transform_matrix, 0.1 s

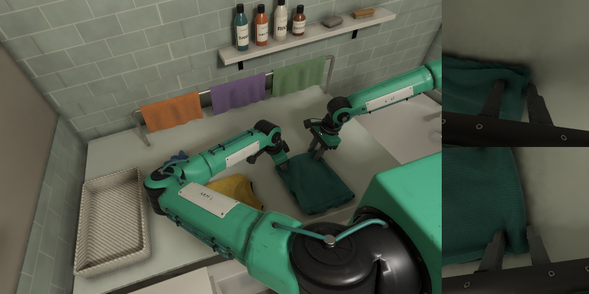R 540 -56 24, 1 31 -95, 100 0 1, 31. L 535 80 27, -1 -31 -95, 100 -1 -1, 32. Base. Camera 4 381 820, 66 -10 -74, -29 -95 -13
right matrix: -0.002 1.000 0.006 0.540 0.951 0.000 0.308 -0.056 0.308 0.006 -0.951 0.024; gripper: 0.031
left matrix: 0.004 1.000 -0.012 0.535 0.952 -0.007 -0.305 0.080 -0.306 -0.011 -0.952 0.027; gripper: 0.032
base: 0.000 0.000 0.000

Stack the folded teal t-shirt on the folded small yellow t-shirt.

right matrix: -0.004 1.000 0.008 0.538 0.952 0.001 0.307 -0.056 0.307 0.009 -0.952 0.024; gripper: 0.028
left matrix: 0.003 1.000 -0.014 0.533 0.952 -0.007 -0.306 0.080 -0.306 -0.012 -0.952 0.026; gripper: 0.028
